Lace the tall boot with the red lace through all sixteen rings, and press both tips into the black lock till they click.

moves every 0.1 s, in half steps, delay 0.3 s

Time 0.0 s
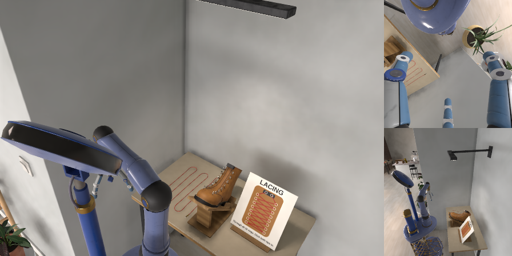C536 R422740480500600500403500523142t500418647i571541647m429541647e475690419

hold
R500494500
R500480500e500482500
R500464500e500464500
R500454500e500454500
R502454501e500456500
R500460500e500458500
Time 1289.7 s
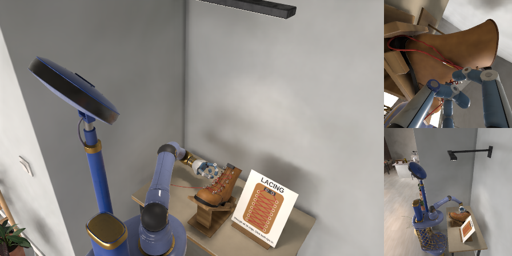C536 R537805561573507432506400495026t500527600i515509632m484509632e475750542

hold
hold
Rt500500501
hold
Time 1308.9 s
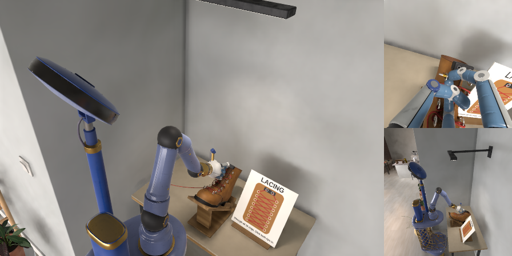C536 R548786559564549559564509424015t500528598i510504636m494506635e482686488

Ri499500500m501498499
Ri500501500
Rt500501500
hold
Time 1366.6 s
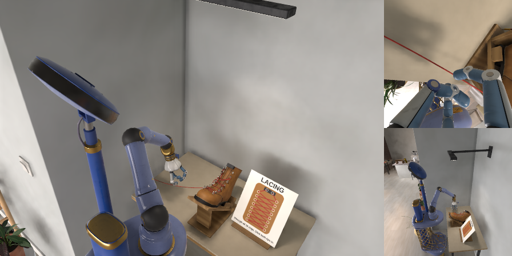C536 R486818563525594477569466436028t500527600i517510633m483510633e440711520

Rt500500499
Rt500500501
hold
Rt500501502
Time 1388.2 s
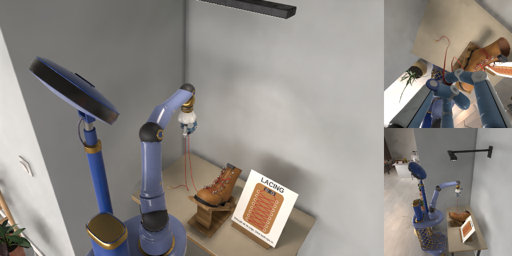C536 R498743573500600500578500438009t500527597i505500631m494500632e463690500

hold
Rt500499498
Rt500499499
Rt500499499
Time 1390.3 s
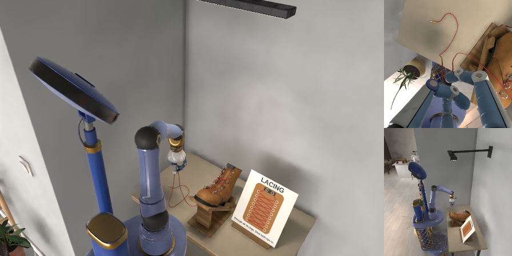C536 R484788548500600500578500438010t500527598i505500631m494500632e461683483

R460576491t500500498
R461578500t500499498
R462578511
R461576520
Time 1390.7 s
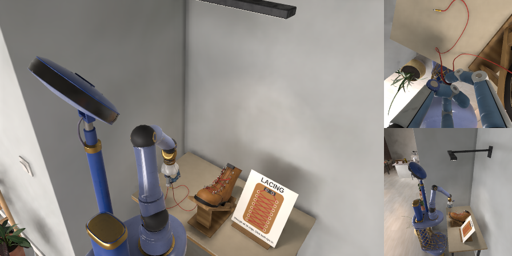C536 R474807544500600499578499438010t500527599i505500631m494500632e455686491

R461574524
R461576524t500501500
R461576524t500501501
R459576523
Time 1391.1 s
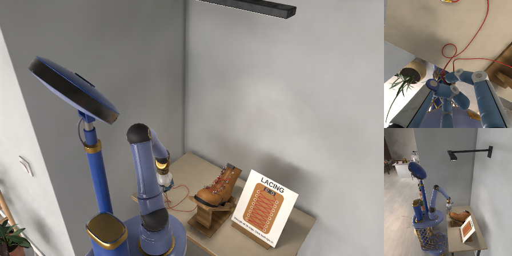C536 R466822547501600499578499438009t500526598i505500631m494500632e449695505

R467562520t500501502
R475546517
R484526510t500499498
Rt500499499
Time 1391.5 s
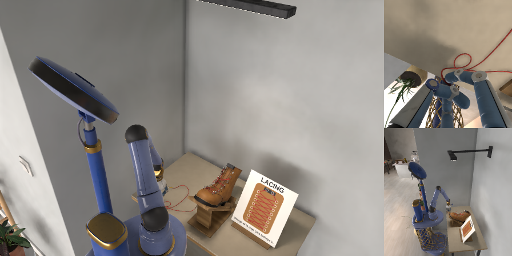C536 R458839551501600499578499438010t500527599i505500631m494500632e444706516

Rt500499499
Rt500500499
Rt500500499
Rt500501500
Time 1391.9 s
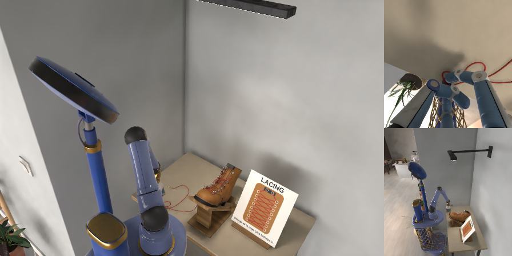C536 R455843553500600500578500438009t500527598i505500631m494500632e444708519

Rt500483524i501504501m500503501
Rt500462532i506507501m495506501
Rt500459529i511509501m490509501
Rt500468516i510507501m490507500
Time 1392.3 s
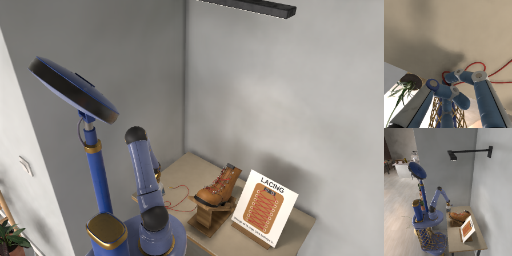C536 R455843553500600500578500438006t500520610i506501632m493502633e444708519

Rt500477510m492507499
Rt500490504m496503499
Rt500497501i501501500m499501500
R500498500t500501499
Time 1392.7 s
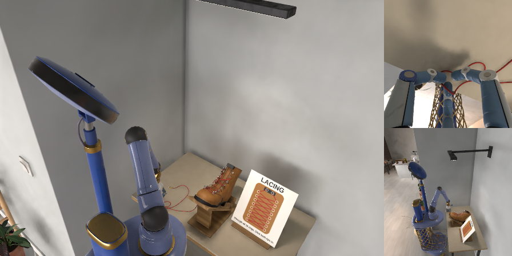C536 R455843553500600500578500438020t500482632i516509633m484509633e444708519

R500492500t500502499
R500484500
R500476500
R500470500
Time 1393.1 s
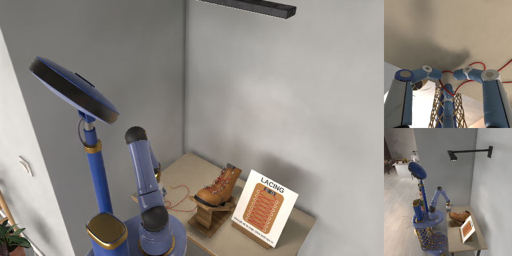C536 R455843553500600500578500438024t500479633i517510633m483510633e444708518

R500464500
R501462498
R500466500
hold
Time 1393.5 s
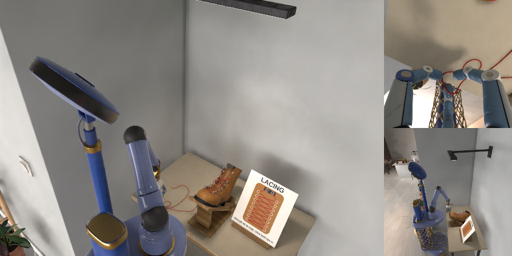C536 R455835553500600500578500438023t500480633i517510633m483510633e443704514

R500496500
hold
hold
hold
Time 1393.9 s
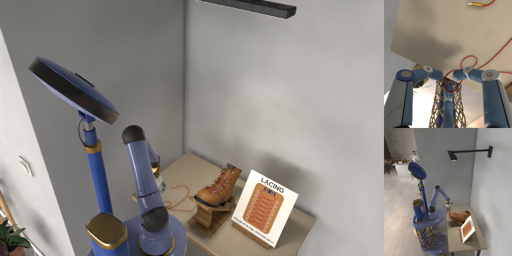C536 R455832553500600500578500438023t500480633i517510633m483510633e443701511

hold
hold
Rm503498501
Rm493504504
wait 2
Rm493504503
Rm493504503
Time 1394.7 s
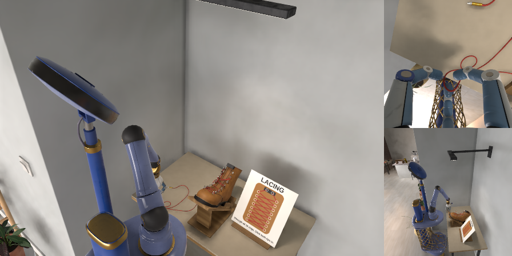C536 R455832553500600500578500438027t500480633i517510633m478513636e443701511

Rm493504503
Rm492504502
Rm492504502
Rm492504502
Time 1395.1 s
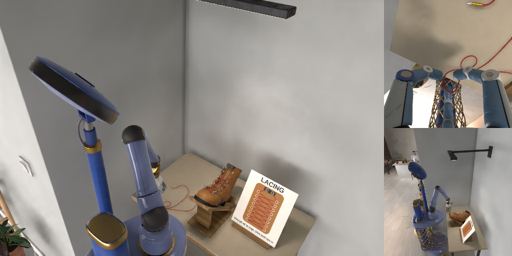C536 R455832553500600500578500438033t500480633i517510633m470517639e443701511

Rm492505502
Rm492505501
Rm493504501
Rm495503501
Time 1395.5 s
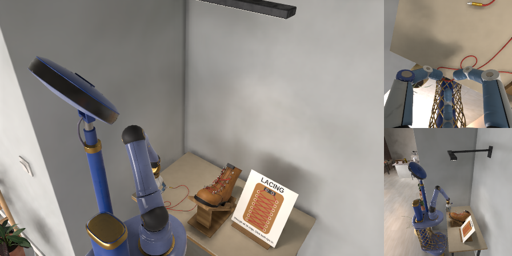C536 R455832553500600500578500438040t500480633i517510633m461522642e443701511

Rm496502501
Rm497502501
Rm497502501
hold
R506502507500496500500t500502500i498499500m515491495
